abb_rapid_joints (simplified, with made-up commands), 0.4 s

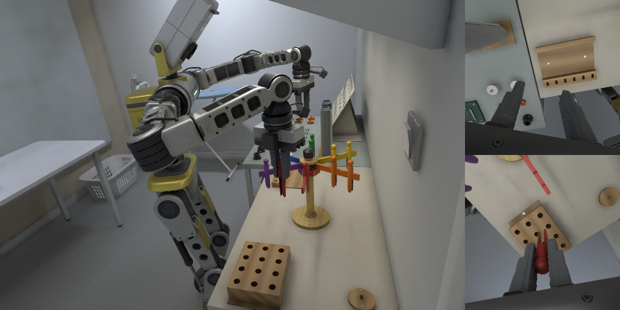R joints 80 85 -66 108 -87 104 -26, 361 -427 281, 0 -1 -100, 76 -65 1, 14. L joints 97 22 -87 76 95 -96 -168, 517 98 282, 1 0 -100, -66 -75 0, 45. Torso joints 466. Base. Camera 301 -1077 628, -7 91 -40, 99 2 -13
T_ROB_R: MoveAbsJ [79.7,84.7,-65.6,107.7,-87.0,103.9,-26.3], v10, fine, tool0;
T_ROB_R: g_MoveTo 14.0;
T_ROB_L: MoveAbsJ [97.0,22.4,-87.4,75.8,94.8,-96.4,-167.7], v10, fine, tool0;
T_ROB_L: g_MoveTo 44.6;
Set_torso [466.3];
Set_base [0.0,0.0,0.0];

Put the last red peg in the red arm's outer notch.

T_ROB_R: MoveAbsJ [85.0,70.4,-67.1,100.2,-88.7,108.3,-41.9], v200, fine, tool0;
T_ROB_R: g_MoveTo 0.0;
T_ROB_L: MoveAbsJ [97.1,22.4,-87.3,75.8,94.8,-96.5,-167.7], v10, fine, tool0;
